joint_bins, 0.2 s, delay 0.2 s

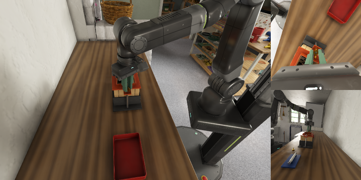R joints -30 29 74 0 77 68, 529 197 136, 0 0 -100, 61 79 0, 16. Torso joints 462. Base. Camera 435 614 502, 11 -74 -67, -98 -17 3

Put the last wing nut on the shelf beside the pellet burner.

128 127 125 128 132 128 0 128 128 128 128
